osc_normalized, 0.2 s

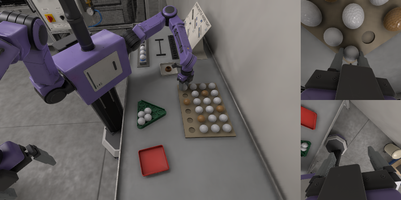R 407 -421 1224, 0 0 -100, 0 -100 0, 94. L 407 348 912, 0 0 -100, -18 -98 0, 41. Base. Camera 704 -244 1623, -44 41 -80, 74 67 -7

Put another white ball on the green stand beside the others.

[0.000, 0.000, 0.000, 0.000, 0.000, 0.000, -1.00, -0.001, 0.000, 0.010, 0.000, 0.000, 0.000, 0.91, 0.000, 0.000, 0.000]
